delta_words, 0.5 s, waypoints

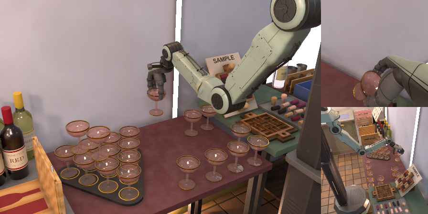R -7 674 1498, 0 100 1, -39 -1 92, 78, tips 19 8 149, 31 105 150, 8 105 150, -13 52 67. Base. Camera 1638, 1 45 89, 100 -2 0

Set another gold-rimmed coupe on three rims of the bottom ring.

R left 122 up 42 near 144 tipnear 1 ccw 10 close 15t501513500i500494500m500494499r500500500 B500500500
